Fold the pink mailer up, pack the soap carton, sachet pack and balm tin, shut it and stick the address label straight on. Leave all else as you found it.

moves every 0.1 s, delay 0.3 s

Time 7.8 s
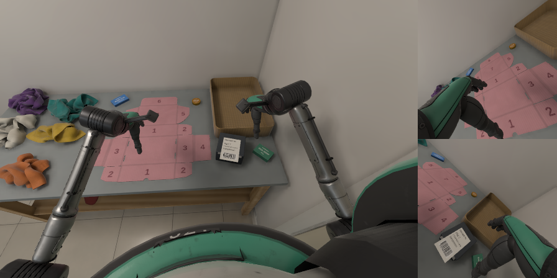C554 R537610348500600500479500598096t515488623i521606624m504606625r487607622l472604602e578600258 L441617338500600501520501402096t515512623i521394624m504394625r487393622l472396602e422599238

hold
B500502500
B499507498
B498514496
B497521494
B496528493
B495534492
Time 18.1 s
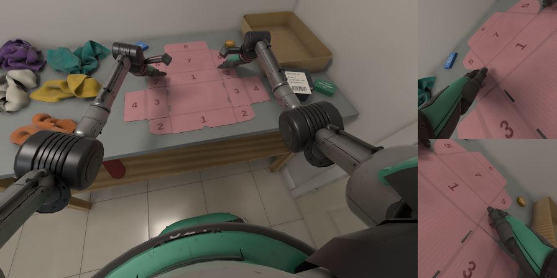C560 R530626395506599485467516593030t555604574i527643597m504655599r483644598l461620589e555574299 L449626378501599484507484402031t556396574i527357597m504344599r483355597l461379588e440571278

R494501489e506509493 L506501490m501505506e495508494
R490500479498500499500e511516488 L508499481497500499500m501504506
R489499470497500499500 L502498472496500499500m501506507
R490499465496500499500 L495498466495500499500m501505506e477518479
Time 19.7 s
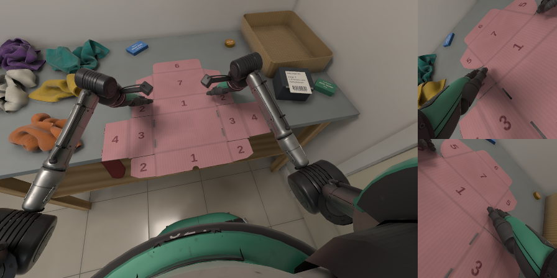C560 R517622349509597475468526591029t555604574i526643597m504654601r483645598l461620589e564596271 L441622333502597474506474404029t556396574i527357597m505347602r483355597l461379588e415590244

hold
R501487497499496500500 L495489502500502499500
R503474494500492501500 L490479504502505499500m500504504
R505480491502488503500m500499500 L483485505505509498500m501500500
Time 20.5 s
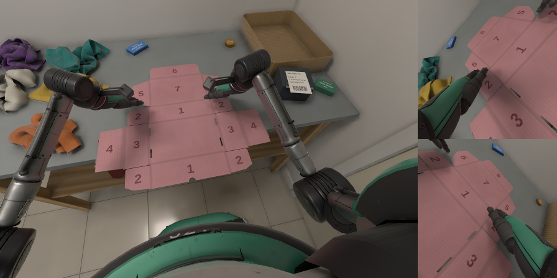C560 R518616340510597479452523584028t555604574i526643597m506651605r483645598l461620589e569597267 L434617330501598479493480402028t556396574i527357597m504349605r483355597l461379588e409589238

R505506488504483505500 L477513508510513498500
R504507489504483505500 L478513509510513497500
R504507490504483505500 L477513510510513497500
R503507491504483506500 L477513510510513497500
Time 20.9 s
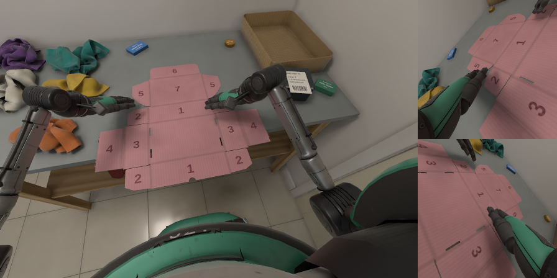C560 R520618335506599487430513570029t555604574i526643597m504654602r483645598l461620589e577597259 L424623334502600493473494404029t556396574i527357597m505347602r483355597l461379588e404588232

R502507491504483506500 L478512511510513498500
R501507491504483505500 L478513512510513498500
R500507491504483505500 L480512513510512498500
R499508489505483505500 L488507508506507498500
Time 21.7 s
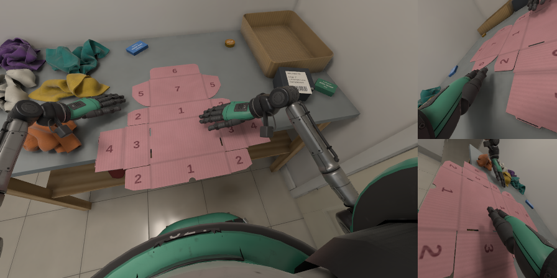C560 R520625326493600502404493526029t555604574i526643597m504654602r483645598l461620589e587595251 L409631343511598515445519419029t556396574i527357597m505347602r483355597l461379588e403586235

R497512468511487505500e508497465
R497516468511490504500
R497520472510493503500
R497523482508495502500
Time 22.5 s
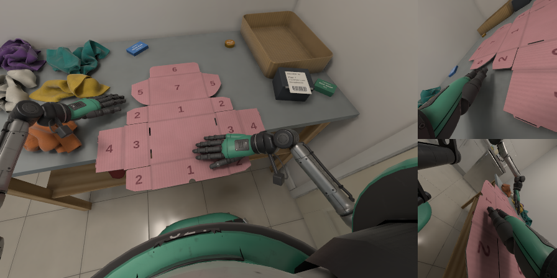C560 R517638308478595524402480492030t555604574i526644597m502655600r483645598l461620589e592593230 L409632343511598515445518418029t556396574i527357597m505347602r483355597l461379588e403586236

Rr500499501 L527505520503505498500
R500502501500500498500 L533506526503506497500
Rr500499501 L533506527504506497500
Rm501498501 L533506526504505497500
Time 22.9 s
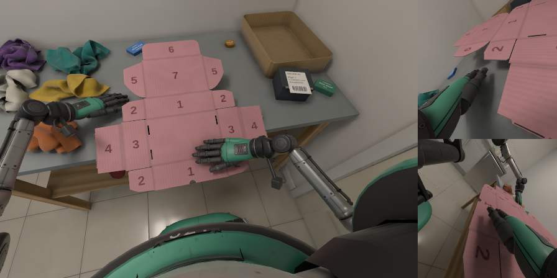C560 R517639308478595524403479492030t555604574i527644597m504654601r482645597l460620589e592593230 L415633347513598517442521421029t556396574i527357597m505347602r483355597l461379588e406587240

Rm501500499 L533506525504505497500
L533506525504506497500
Rr500499501 L531505523504505498500
Rm500501497 L520503514502503499500
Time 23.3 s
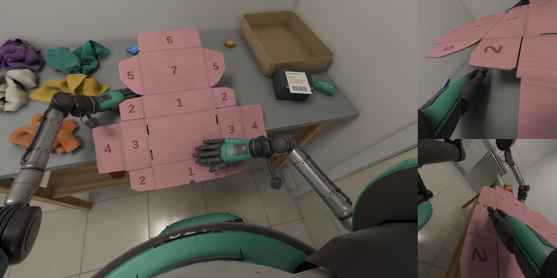C560 R517640308479595524402480492029t555604574i527644597m504653603r482645597l460620588e592593230 L429636359519596521437528428029t556396574i527357597m505347602r483355597l461379588e415586252

Rm500501497 L507501505
Rm500501496
Rm500502495r500499502
Rm500502495l500502497
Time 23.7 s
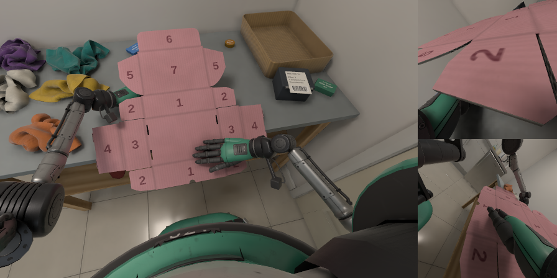C560 R517640308479595524402480492029t555604574i527644597m504653603r482645597l460621588e592593230 L438637365522595523434532432029t556396574i527357597m505346601r483355597l461379588e420584259

Rm500502495
Rm500501496r500497503
Rm500498502
R499499500498502499500m500498505
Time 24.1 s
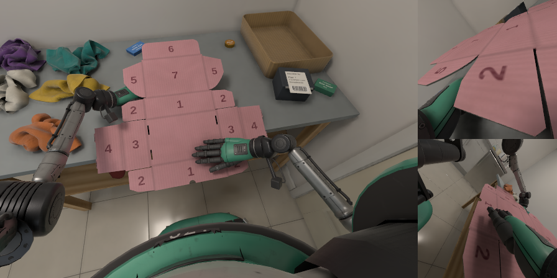C560 R517639308478595524402480491031t555604574i527644597m505656597r482647596l461620588e592593230 L438637365522595523434532432029t556396574i527357597m505346602r483355597l461379588e420584259

R498492500493507500500m500498506r500496504
R497485499489512500500
R495482500488515500500m499498504r499497503
R494482499489515500500m500499502r500501500
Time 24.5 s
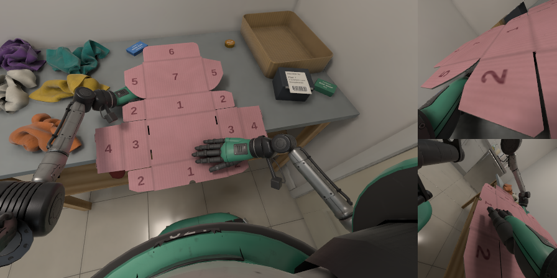C560 R516638307479595521402479496030t555604574i527644596m505655599r483645597l461620588e591593229 L438637365522595523434532432029t556396574i527357597m505346601r483355597l461379588e420584259

R492484501491516501500m500499501r500502498e486507495
R491487504493516502500e482508493
R488492508496517503500
R487498510499517503500
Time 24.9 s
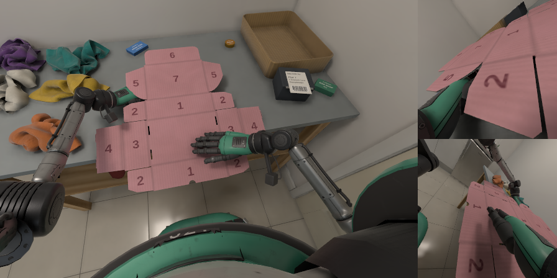C560 R514631307482598510404480522029t555604574i527644596m504653602r482644598l461620588e587595228 L438637365522595523434532432029t556396574i527357597m505346601r483355597l461379588e420584259

R485508509500516503500
R485517508501513502500 L500499500501502499500
R489526504501507501500 L501496502503508497500
R493528500 L503491503504513495500
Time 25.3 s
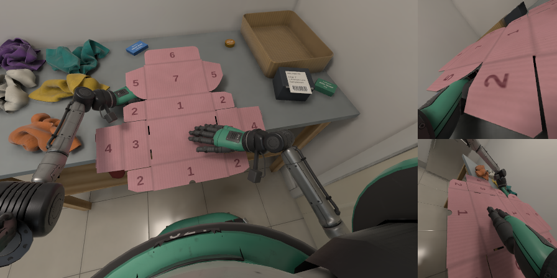C560 R508630311480597511414477545029t555604574i527644596m504653602r482645597l461620588e578598223 L438637365522595523434532432029t556396574i527357597m505346601r483355597l461379588e420584259

R497521498 L506487500504515495500
Ri500499501m500497504r500498503l499502497 L507485495503515496500
Rm500494507 L508485488502516497500
Rm500493509r501497505l500498502 L509486482501516497500
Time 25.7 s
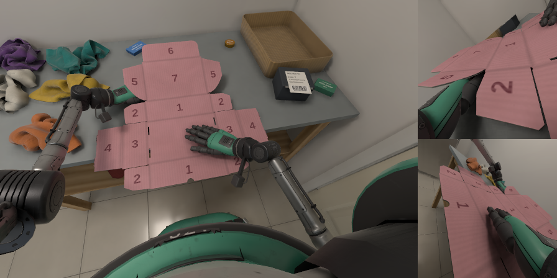C560 R505637313476596516419471551033t555604574i527646594m504658596r482648593l460622586e575598221 L439634366532592524426539445029t556396574i527357597m505347602r483355597l461379588e421579266

Ri500496505m500492510r501495506l500501498 L510489479501516498500
Ri500495506m500492510 L510493478500516498500
Ri500495506l500502496 L511497478500517498500
Ri500494506m499492510r500494506l500501496 L512500475500517498500
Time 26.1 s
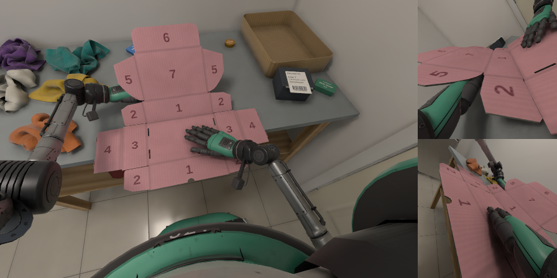C560 R504638313476596517419471550032t555604574i527646593m505657597r482648594l460622587e575598220 L443628358541590517417544465029t553395575i527357597m505347602r483355597l461379588e420577267

Ri499494507m499491510r500494507 L513505470500516499500t508503501
Ri499494507l500501498 L512508467501514500500t509503501
Rm498492509l500500501 L510517466501510500500t510504501
Ri499494507m498490510r500494507l500498503 L508521470t513505501
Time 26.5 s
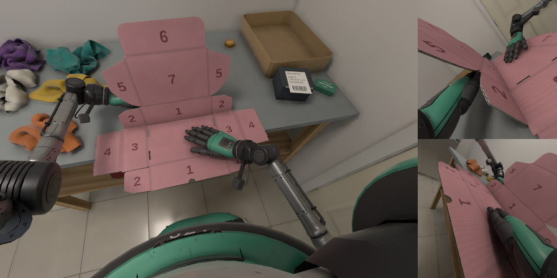C560 R504638313475595516419470550031t555604574i527645595m505656599r483646595l460622585e575598220 L449627347546588507413547486026t548393574i527357597m505347602r483355597l461379588e420579266

Rm498490511l500499501 L503515482t513506501l500501500
Rm498489511 L498504497500500501500t513506501
Ri499494506m498490511l500501499 L489496513500497505500t516507502
L478490524500494508500t515507502l499496495
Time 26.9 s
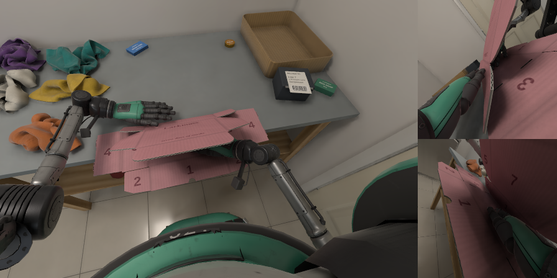C560 R504637313475595517419470550030t555604574i527644596m505655600r483645597l460622586e575598221 L452632336547588503412547493026t548393573i527357597m505347602r483355597l461379588e420585257

Rm498489511 L471493527500491509500t510506501
L469500526499488508500t505503501
Rm497489511r500495505 L468507523499487508500t501501501
Ri498495506 L472508519499489507500t497498500
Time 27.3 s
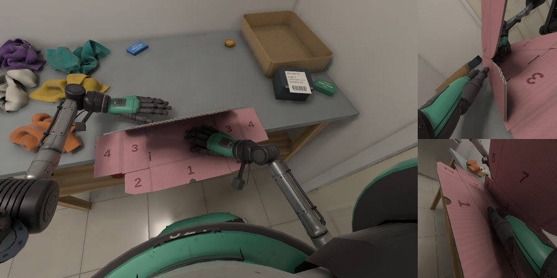C560 R504637313474595517419469549030t555604574i527643597m505654601r483645598l460623585e575598221 L444629344539592505409539485032t562399575i527357597m505347602r483355597l461380589e418581262

Rm497489511 L484505511500494505500t493496499
L495502505t493496499
hold
Rm497488512 Lt497499500
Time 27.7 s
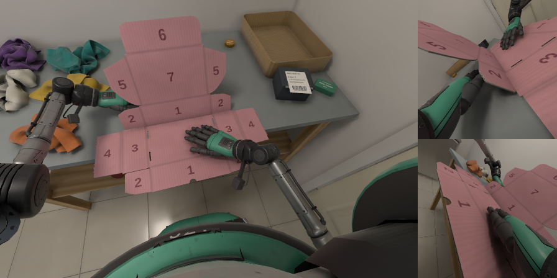C560 R504637313474595517419469549029t555604574i527643597m505654601r482645598l460623585e575598221 L433632351529595509409531471032t561399575i527357597m505347602r483355597l461379588e416576266

Ri499495505 Lt501500500
Lt499500500
Rr500496504 L500501502
L500502502t501500500
Rm497488512 Lt499499500
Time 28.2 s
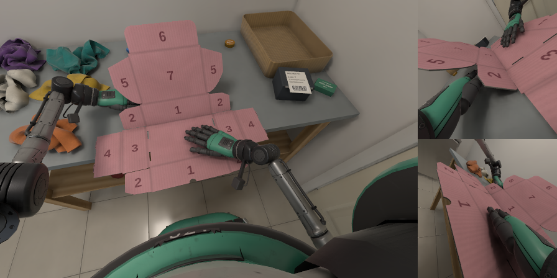C560 R504637313474595517418469549029t555604574i527643597m505654601r482644598l460623585e575598221 L433632352529595510409530471030t557397574i527357597m505347602r483355597l461379588e416576266

hold
Lt500500499
Lt498499500
Rm497487513 L490502494499499500500t499500500
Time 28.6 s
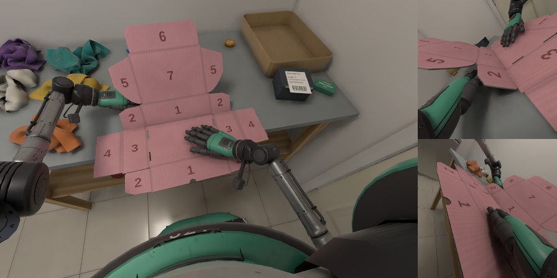C560 R504637313474595517418469549029t555604574i527643597m505654601r482644598l460623585e575598221 L433632352529595510409530471030t557397574i527357597m505347602r483355597l461379588e416576266

L475505485499498501500
L466507479499497501500e480506479
Ri498496504r500497504 L465507478499497501500
L469502473498495502500t499500500
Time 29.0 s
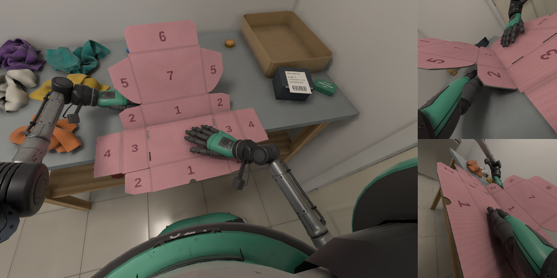C560 R504637313474595517418469549029t555604574i527643597m505654601r482644598l460623585e575598221 L430633350528595509409530470029t555396574i527357597m505347602r483355597l461379588e414577263

L475494467498493504500
Rm497486513r500497503 L484485461497491506500t499499500
L494477457497489507500t501500500
Ri499496505 L506475458498488505500t502500500l500501500
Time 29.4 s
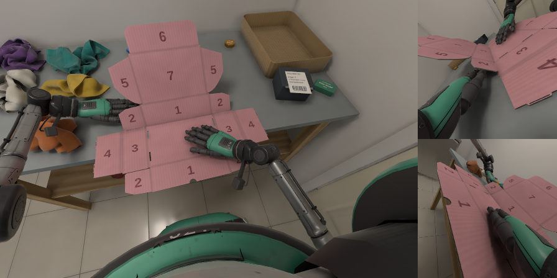C560 R504637313474595517418469549029t555604574i527643597m505654601r482645598l460623585e575598221 L416634338525596509411526464029t553396574i527357597m505347602r483355597l461379588e405582248

L517475461499488502500
Rm497486513 L529479467499489500500
L539484475499490499500i501499499l499496495
L546490485500489499500
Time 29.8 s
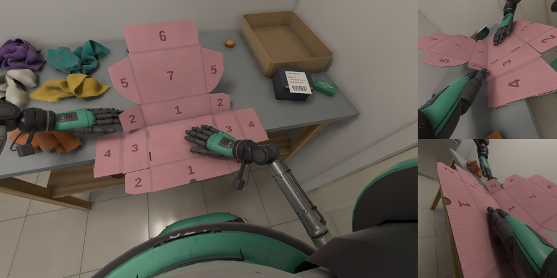C560 R504637313474595517418469549029t555604574i527643597m504654601r482645598l460623585e576598221 L414625320514598510416517448029t555396574i526357597m505347602r483355597l461380589e397584221

Ri499496504m497486514 L549496494500487499500
L536498499500490499500
Rm497485514 L515499501
L490501493
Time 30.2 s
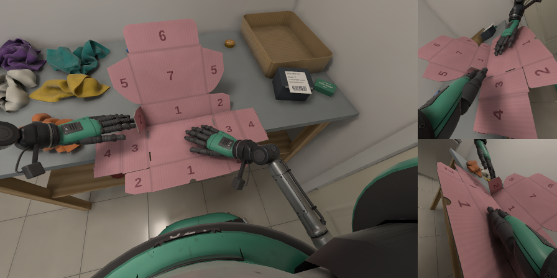C560 R504637313474595517418469549029t555604574i527643597m504654601r482645598l460623585e575598221 L431618310513598512427517434029t556396574i526357597m504347602r483355597l461380589e400585208

L469501482500501499500
R502500501495498494500 L459501476501501499500
R503485504495495495500e500504516 L458501474501501499500
R502484509496490497500r501499501e504504526 L462503471501502498500e504491472
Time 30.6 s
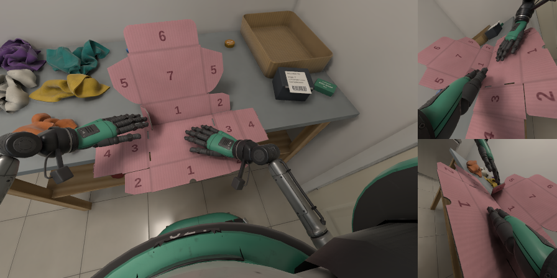C560 R504637313474595517418469549029t555604574i527643597m504654601r482645598l460623585e575598221 L434618307513598513432518429029t556396574i527356597m504347602r483355597l461379588e399584202

R501492512498485499500i501502498m499490508r500502498e509503535 L467504466502503497500e510495471
R501499514499482501500i501503496m500498502r500503497e509502539 L479507461503504496500
R499502514499481502500i501503496m501502499 L493511457504505495500
R497503515500482502500m501504497 L502513456505505494500
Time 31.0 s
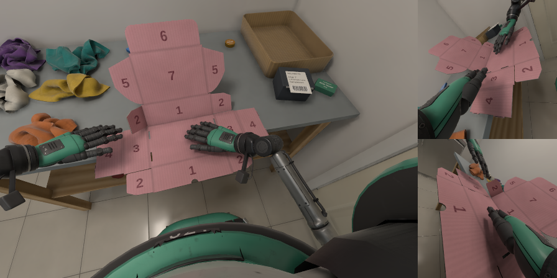C560 R504632314475596512413472540021t555604574i526640601m502641613r483642600l460623585e578599230 L418619295516598515431522431029t556396574i527356597m505347602r483355597l461379588e401579188

R496503516500482503500i500501499m502505496 L505514455505506494500
R495503516500482503500m502506495 L506519458505506492500
R494504516500482503500m502507493 L507526462506506490500
R493508515500483503500m501506493 L508536470508506489500
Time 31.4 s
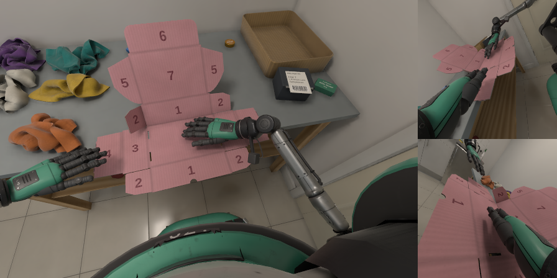C560 R503633320470595504406470515024t555604574i527643597m502643612r482645597l460623585e579599246 L415623277525595521428533438029t556396574i527356597m505347602r483355597l461379588e412578174

R493513514501485503500m500505494 L510544480508505488500
R495521509501490502500 L511548488508505487500
R498526503 L511549493508505487500
R500522499r500500499 L508535496506503491500
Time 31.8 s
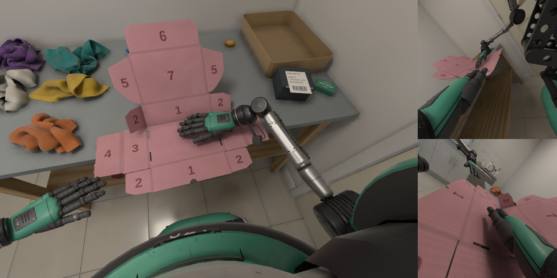C560 R501636327465594496407465490028t555604574i527643597m504651604r482645597l460623585e574597262 L418635262540587529429549449029t556396574i527356597m505347602r483355597l461379588e421582172

R501517498i500499502m500497503r500497504
R501515498499500495500t501498502i500498503m500497504r500495505
Ri500497504r500496505l500499502 L500500501
Rt502498503i500495506m500496506r500494507l499499502
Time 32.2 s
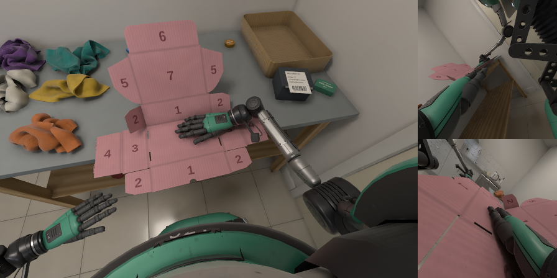C560 R499641329460592494410460483032t555606572i527647592m504658596r482649593l460624583e571597264 L423652260555576535436565459029t556396574i527356597m505347602r483355597l461379588e422589182

Rt500498504i500495507m500495507r499496505 L515501506500501499500
Rt501498504i500493509m500493508r499495506l499498503 L535501513501502498500
Rt501497504i500494508m500493509r500494507 L547500518501503498500
Rt502497505m500492510r500494507 L550500519501503498500
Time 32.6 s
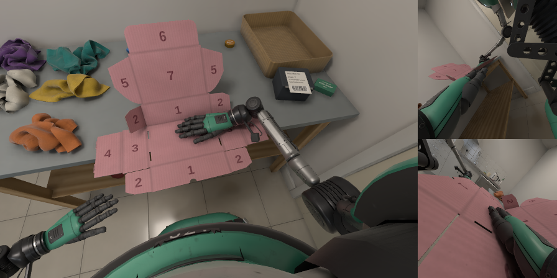C560 R499641329460592493410460483032t555605572i527647592m505658596r483648593l460625583e571597265 L423652260554576534436564459029t556396574i527356597m505347602r483355597l461379588e423589181

Ri500494508m500491510r500494508l500497503 L547500517501502498500
Ri500493508m500490511r500493508l500497504 L543499515501501498500e515504501
Rt502496505m500490511r500492509l500497503 L540499513501500498500e514503500
Ri500493508r500493507l500498501 L538499512
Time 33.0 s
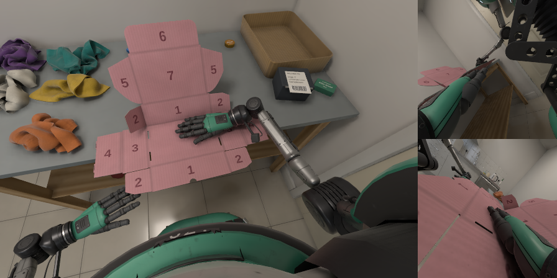C560 R499641329459591494410459484032t555605573i527646593m504657598r482647594l460624584e571597265 L444652267558574533436567462029t556396574i527356597m505347602r483355597l461379588e431592182

Ri500492508m500490510r500492508l500498502 L536498511501499499500
Rt502497503i500493507 L535497511e506500497
Ri500492508m500490510l500498502 L529489506499497501500e500493489
Ri500494506 L519476501497495504500
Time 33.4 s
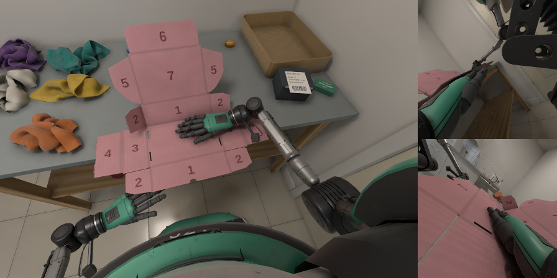C560 R499640329458591493411458483031t555604575i527644596m504655600r482646596l460622585e571597265 L461652272560573534437569463029t556396574i527356597m505347602r483355597l461379588e438594182

Rt501498502i500492507r500493508l500499501 L509466498496492508500
Ri500495504l500499501 L501462498495490511500
Rt501499502i500494505m500490510 L495461502494491513500
Rt502499502i500496503 L493462508495493514500
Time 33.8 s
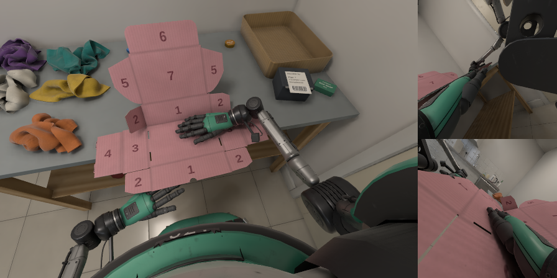C560 R499640329458590493411457483031t555603575i527644597m504654601r482645597l460622586e571597265 L472645274555576535437565458029t556396574i527356597m505348603r482357599l461379588e439588174

Ri500496503r500493507 L491464515496494515500r499496495l498494492e495496496
Rt502498501i501498501m500490511 L489467523496495516500r499498498l496492490e498508508
Ri501497501l501499501 L487475531497496516500l495492489
Ri501499499 L486485536499498514500r500501501l494493490
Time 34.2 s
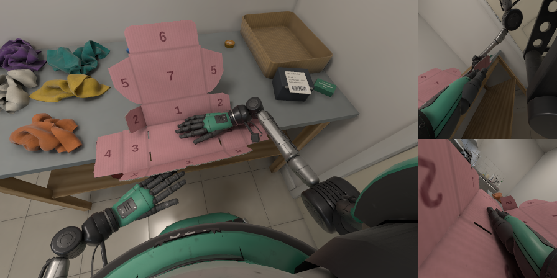C560 R499640329458590493411457483030t556604575i527644596m504654601r482645597l460622586e571598265 L469630274534588533431547445029t556396574i527356597m505347602r483356598l464384593e436582167

Rt502499502i501499499m501490511 L486497537501499513500l494495492
Rt503498502i501499499m500490511l500499501 L487505537503499512500l495497493e497521533
Rt502498502i500498500m500490511r500491509 L491507526502500508500l500500499e500514523
Ri500498501 L496503512r496500500e501505509
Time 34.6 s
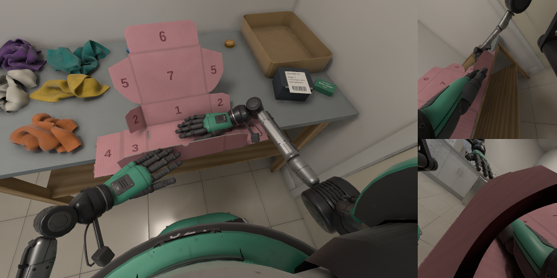C560 R499641330458591494411458483031t555604574i527645594m504655600r482646596l460622585e571597265 L463621287511594531425529440029t555396574i527356597m505347602r484355597l461377586e434591179

Ri500498503m500489511l500499502 L503499491501500497500r495500500l502500500e502493487
Rt504497503r500490510 L509497471502501492500r497501502l501501500e502479465
Ri499498504m500488512r500490511 L512503460501503491500m499500501l501501500e500471457
Rt503497503m500486513 L511512459500505491500r501502503l499498497e497468462
